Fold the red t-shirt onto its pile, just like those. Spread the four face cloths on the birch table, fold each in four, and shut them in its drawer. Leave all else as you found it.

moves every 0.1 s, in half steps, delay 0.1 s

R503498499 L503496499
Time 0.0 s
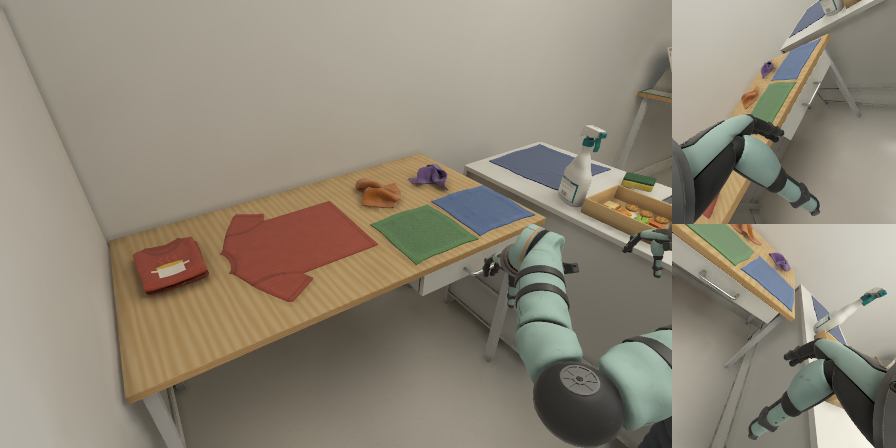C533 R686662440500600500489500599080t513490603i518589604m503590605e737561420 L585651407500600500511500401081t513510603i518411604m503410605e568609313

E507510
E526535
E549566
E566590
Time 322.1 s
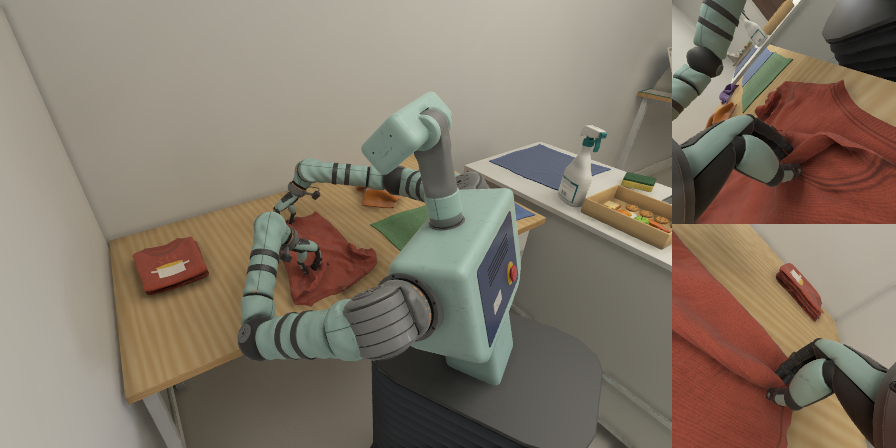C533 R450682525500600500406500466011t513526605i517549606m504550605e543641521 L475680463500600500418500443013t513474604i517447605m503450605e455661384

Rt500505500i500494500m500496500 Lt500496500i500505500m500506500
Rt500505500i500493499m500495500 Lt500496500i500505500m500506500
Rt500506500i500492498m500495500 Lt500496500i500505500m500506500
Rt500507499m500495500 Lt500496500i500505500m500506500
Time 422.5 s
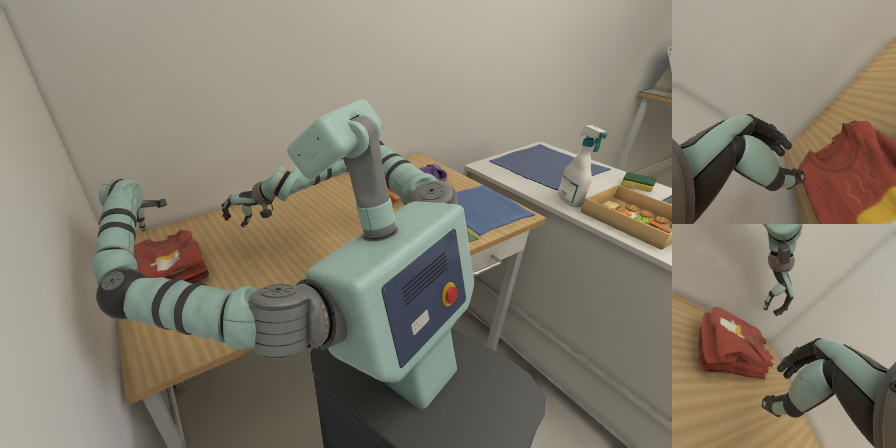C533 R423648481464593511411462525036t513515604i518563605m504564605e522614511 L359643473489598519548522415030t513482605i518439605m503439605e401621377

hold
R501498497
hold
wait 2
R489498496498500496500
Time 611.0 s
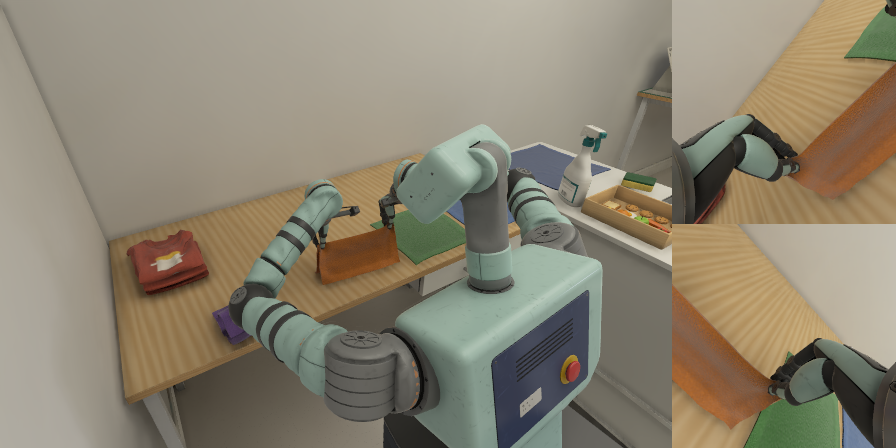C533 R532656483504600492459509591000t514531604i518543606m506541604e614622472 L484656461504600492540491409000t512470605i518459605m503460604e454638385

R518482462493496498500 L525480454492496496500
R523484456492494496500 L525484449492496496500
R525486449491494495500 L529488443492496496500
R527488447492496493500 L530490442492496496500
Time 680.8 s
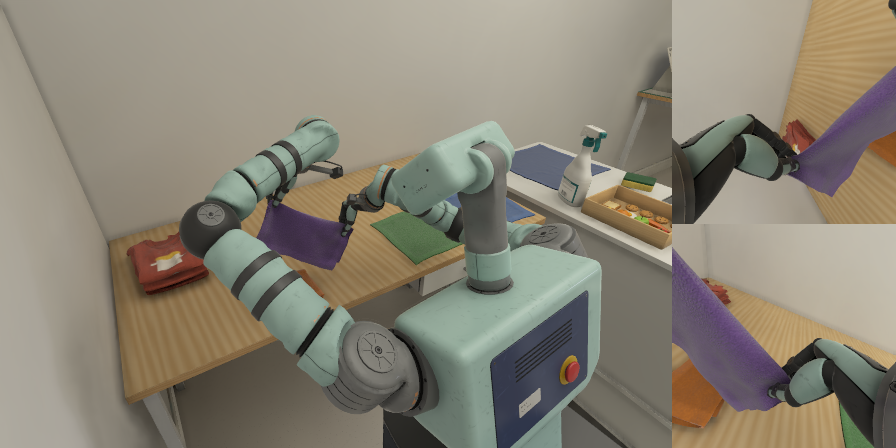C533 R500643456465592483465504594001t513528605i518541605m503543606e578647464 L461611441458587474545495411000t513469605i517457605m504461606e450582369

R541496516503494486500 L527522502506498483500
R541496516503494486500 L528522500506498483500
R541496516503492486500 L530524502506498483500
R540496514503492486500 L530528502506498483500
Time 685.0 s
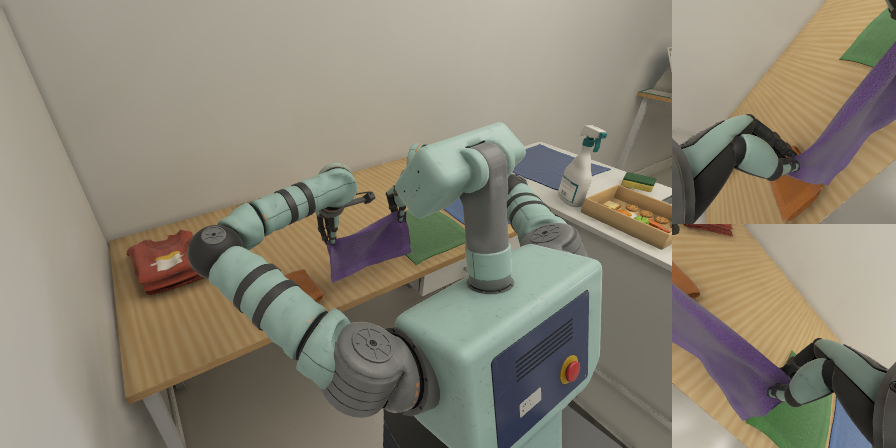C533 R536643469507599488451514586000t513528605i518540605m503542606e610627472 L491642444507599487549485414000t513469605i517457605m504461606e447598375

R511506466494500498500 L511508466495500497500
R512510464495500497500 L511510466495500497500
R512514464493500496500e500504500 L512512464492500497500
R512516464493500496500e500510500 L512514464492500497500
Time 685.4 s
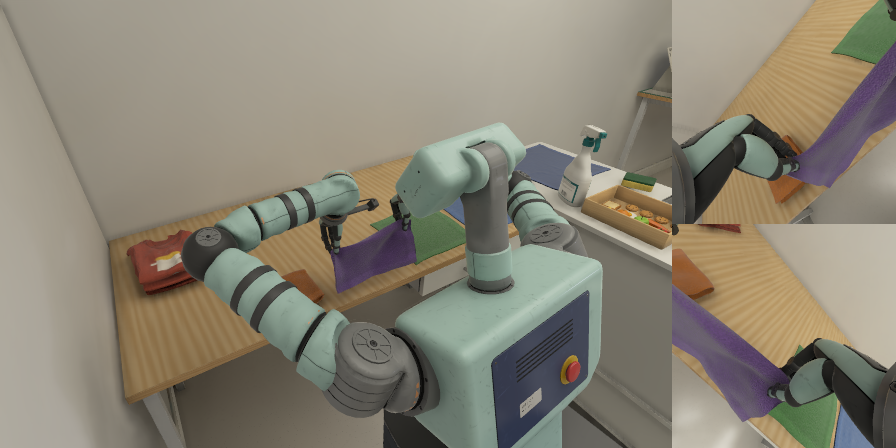C533 R539646462509598484452519586000t513528605i518540605m503542606e612624472 L494644437509598484548481414000t513469605i517457605m504461606e446597373

R514518464493500496500 L513518466493500496500
R514520464493500496500 L516520462493500496500e492518497
R513524463492500497500 L516524462493500496500e492518497
R514528461491500496500 L514530464492500494500e492518497
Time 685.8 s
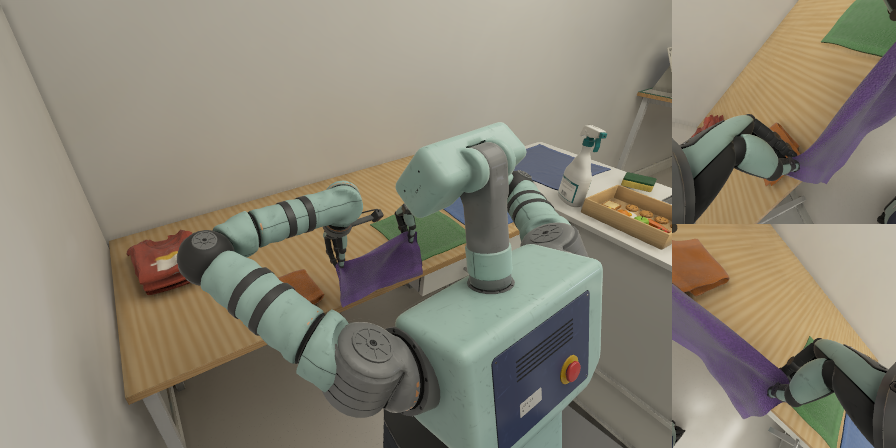C533 R542650454512597479453524585000t513528605i518540605m503542606e613625472 L497649429512597478548475416000t513469605i517457605m504461606e444598371

R514534464492498494500 L514534464492500494500
R511540476 L511540473
R507546486498500499500 L507546486
R503550492e504558491 L504552493
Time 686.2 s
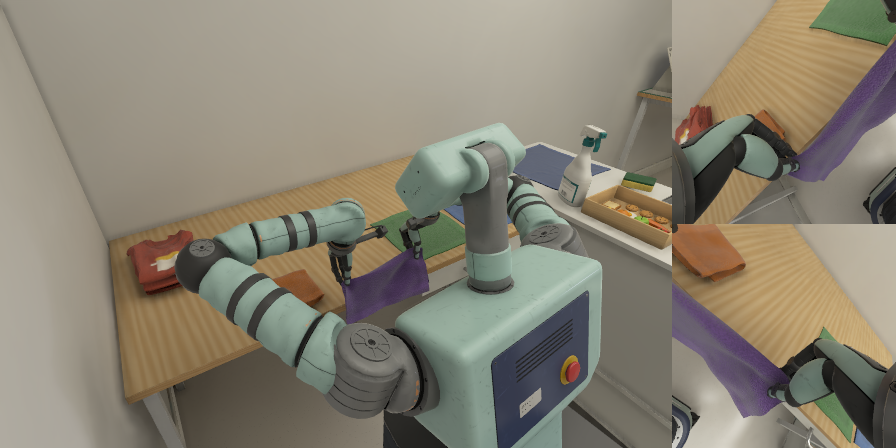C533 R545659447515595474453530583000t513528605i518540605m503542606e614629472 L500657422515595474547470417000t513469605i517457605m504461606e443602371

R499550497e503564488 L500554500498500499500
R492542512496500499500 L493550510496500499500
R485534526 L484542523497500498500
R479526534497500498500 L478530536497502498500
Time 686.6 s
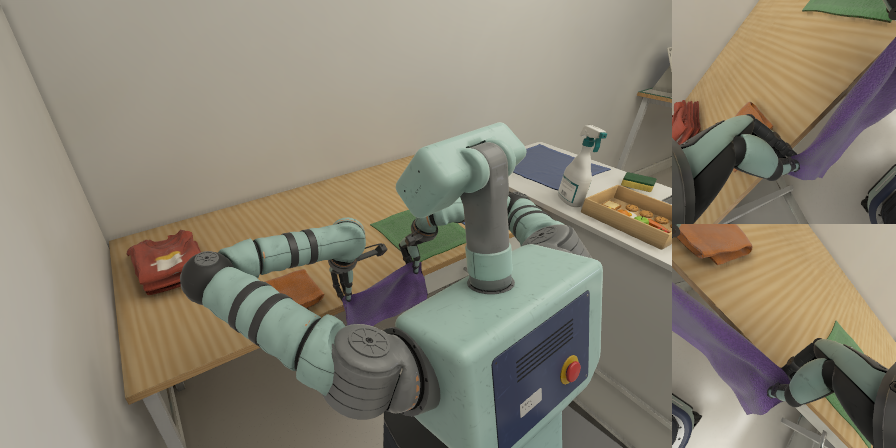C533 R544670448515595472453532582000t513528605i518540605m503542606e615641469 L500669422515595472547468417000t513469605i517457605m504461606e442610373

R477518538497502498500 L475522545
R482512538497504501500e489532491 L474514550501506503500
R485508533498506503500e491532489 L475508553501512506500
R487504530498508503500e491524492 L476504554503516507500
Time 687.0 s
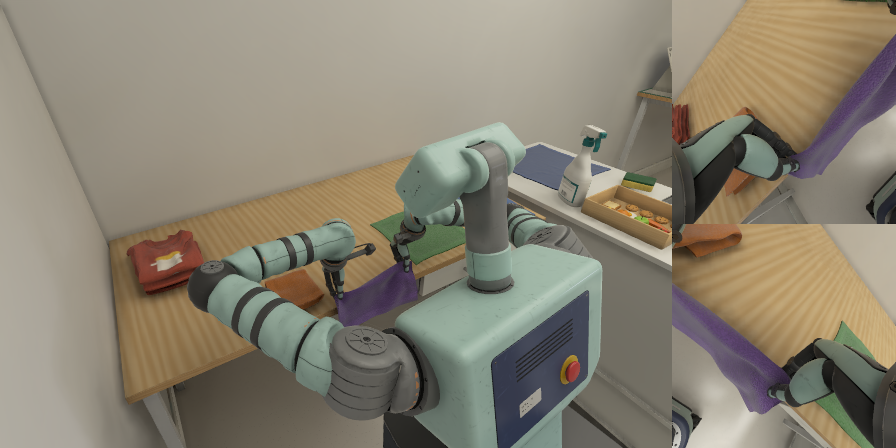C533 R540675456516594469455535582000t513528605i518540605m503542606e613648467 L494675432515594470544466417000t513469605i517457605m504461606e443617375

R488504528499510504500 L478504555506518509500
R491502525498510506500 L481504554506518509500
R492500523498510506500 L481500554504520508500
R494502520498510503500 L481500554504520508500
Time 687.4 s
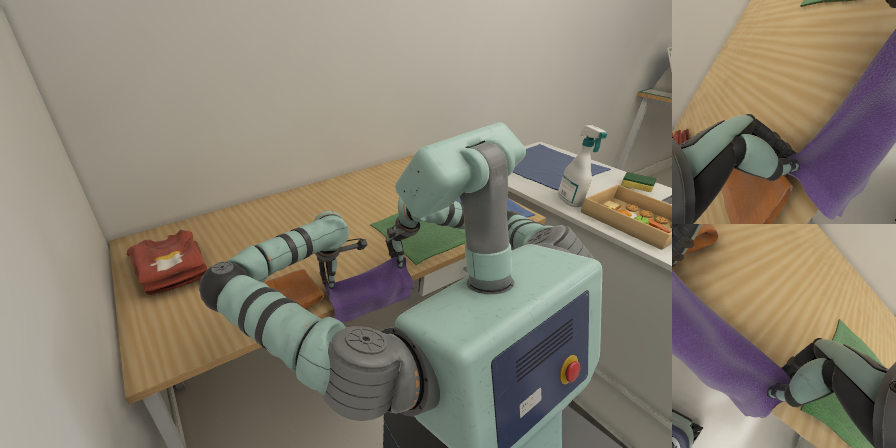C533 R537677463511594466459535584000t513528605i518540605m503542606e612652466 L489677445506595470535470411000t513469605i517457605m504461606e446621380

R494502520498512503500 L484500557504520508500
R495500518499512504500 L487498556506522506500
R496498517499512504500 L491498554506522506500
R497498512498512503500 L492500552506522506500
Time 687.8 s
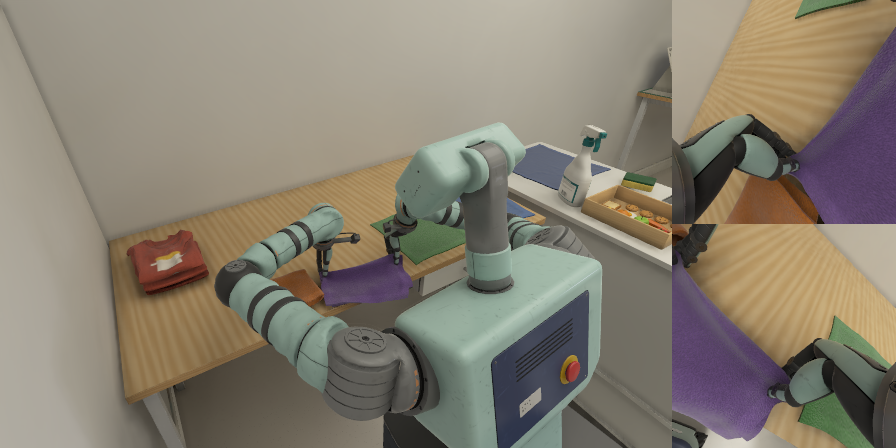C533 R535678468505593464466535587000t513528605i518540605m503542606e612653465 L485678458496596472522473406000t513469605i517457605m504461606e451624385

R498500511498510503500 L494498552506522506500
R498500511498510503500e496512495 L497498548506520506500
R499498509498512503500e496512495 L499498545505520503500
R500498507501510503500 L500498543505520503500
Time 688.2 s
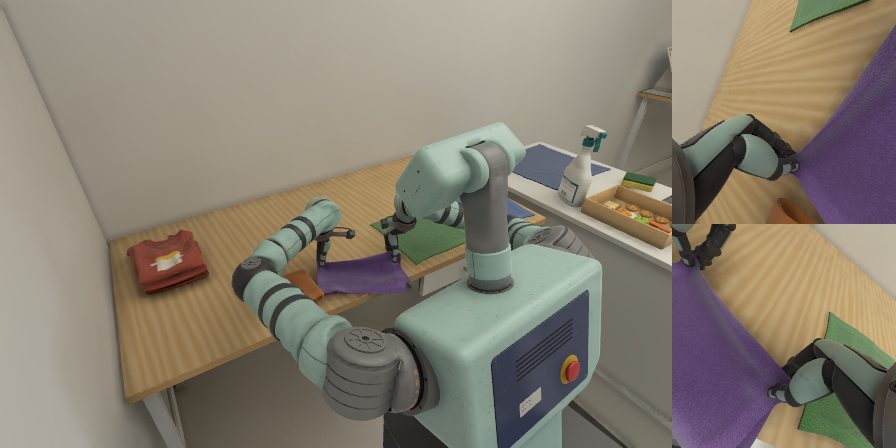C533 R534678471499592462472536589000t513528605i518540605m503542606e612654465 L483678470488596475507476403000t513469605i517457605m504461606e458627391

R499498504501510503500 L501498542506520506500
R499498504501510503500 L505498539507520504500
R499498504499510502500 L506498535505518503500
R499498502498510503500 L505498532505516503500
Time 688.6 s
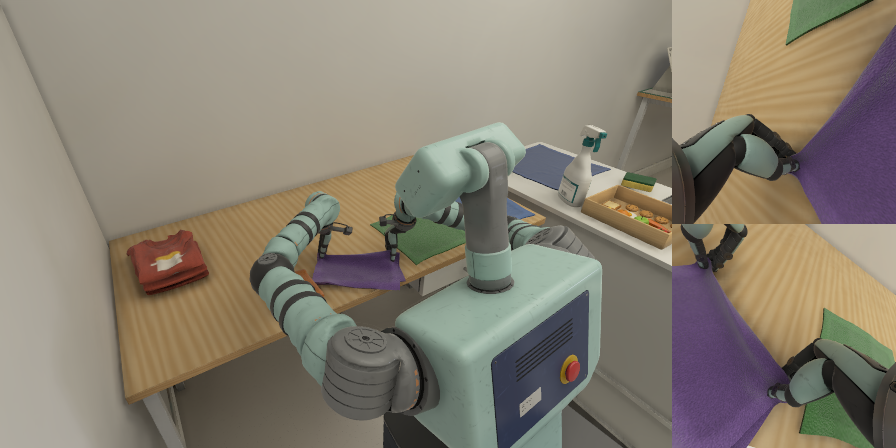C533 R534679473494592462479536591000t513528605i518540605m503542606e612655465 L483679480482596481493479403000t513469605i518457605m504461606e465629396

R500498500501508503500 L506498531505516503500
R502498501501508503500 L507498529505516503500
R502498501499508502500 L508498527503514502500
R500498500499506502500 L509498523503514502500
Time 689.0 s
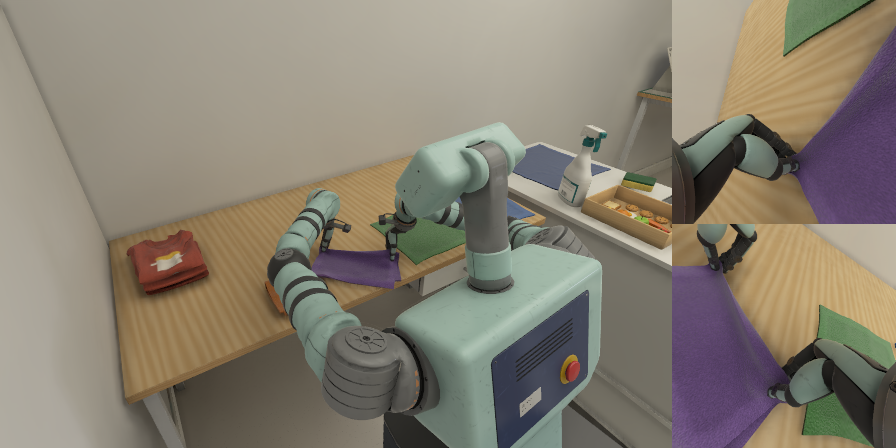C533 R534679474490592462484537592000t513528605i518540605m503542606e613655465 L484679488477596486481481404000t513469605i518457605m504461606e473629400

R499498497499506502500 L505498518503512502500
R499498497 L502496508
L501496498
hold
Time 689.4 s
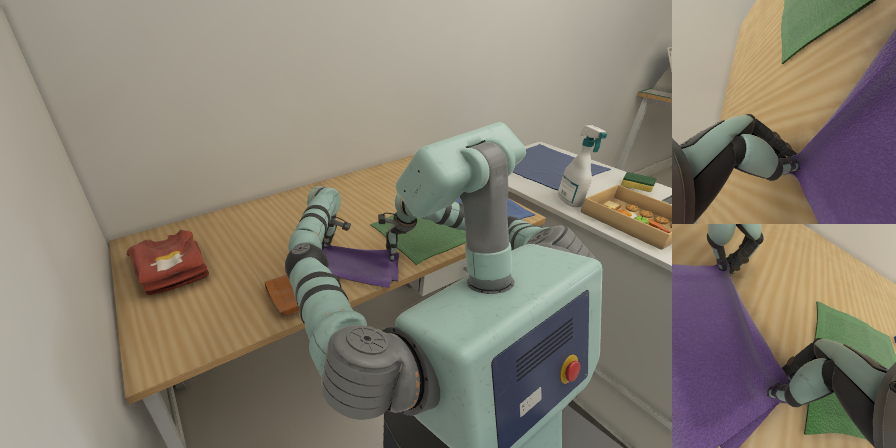C533 R534680475487591461488537592000t513528605i518540605m503542606e613655465 L486680493475596488474482405000t513469605i518457605m504461606e481629404

hold
hold
hold
L500496493
hold
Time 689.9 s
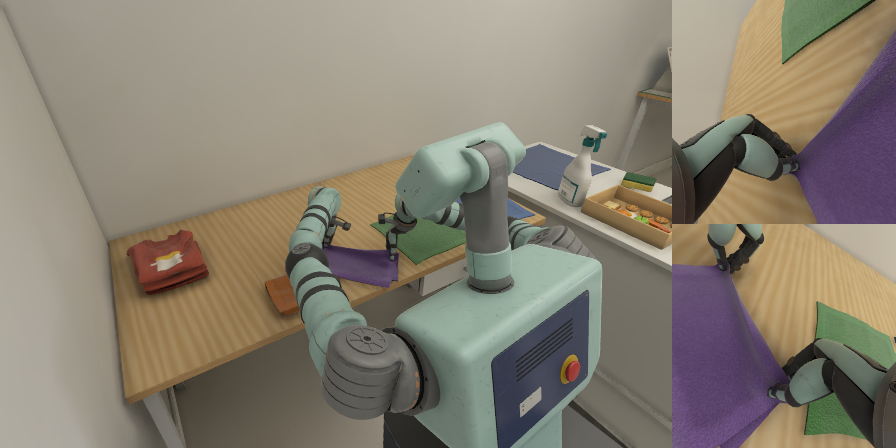C533 R534680475487591461488537592000t513528605i518540605m503542606e613655464 L486680493475596489474482405000t513469605i518457605m504461606e481629403

L500496493
hold
hold
R501494498t505536481i497478487
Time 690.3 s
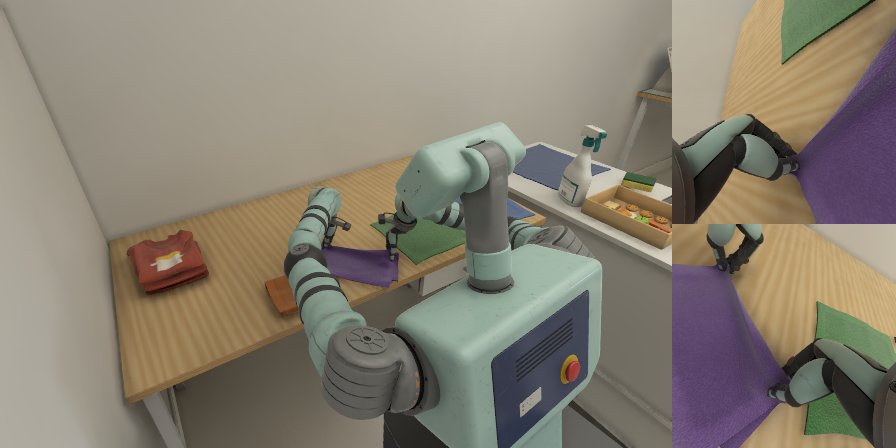C533 R534680474487591461488537592000t513528605i518540605m503542606e613655464 L486680493475596489474482405000t513469605i518457605m504461606e480629403

R500492500t503525489i498488494m500495496
R500492500t501502498i500513502m500512500
R500492500t500485500i500524501m500521501
R500492500t500481500i500526500m501524500
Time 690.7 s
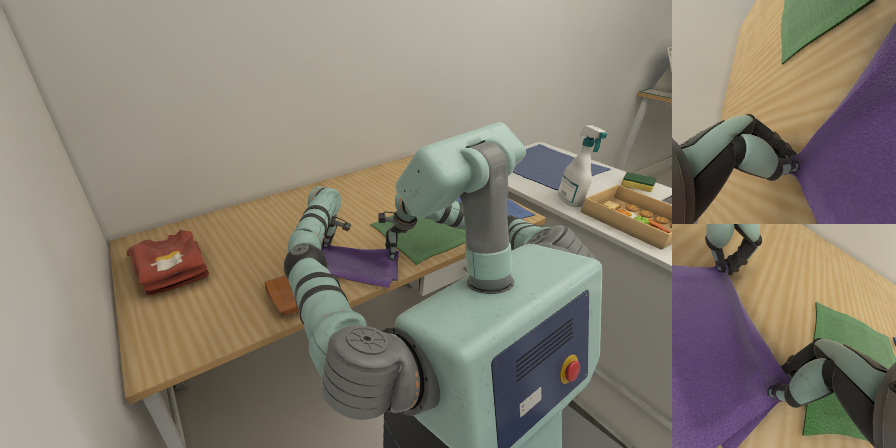C533 R534679475487591461488537592005t513529604i519546606m503548606e613655465 L486680493475596489474482405000t513469605i518457605m504461606e480629403

R500492500t499480500i499521498m501517498
R500492500t500491500i499509499m500508498
Rm500502499
R500494500i500499500
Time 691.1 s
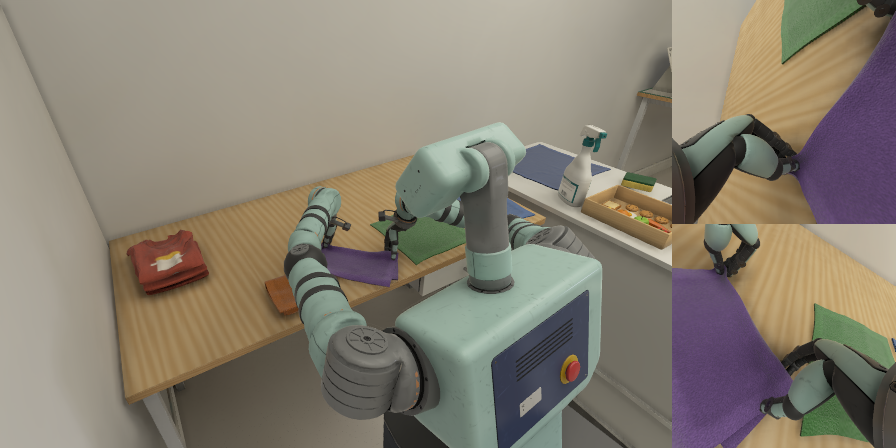C533 R534678476487591461488537592045t513510605i518569605m504568605e613654465 L486680493475596489474482405000t513469605i518457605m504461606e480629403

R500492500
hold
R501496498
hold
hold
